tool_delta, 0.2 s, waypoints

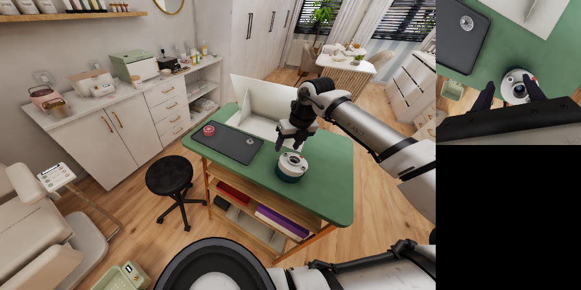R 259 385 394, 3 100 9, 99 -4 11, 60. Base. Camera 500, 0 69 72, 100 0 0

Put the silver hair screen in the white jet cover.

R552471516496513515474 B500500500
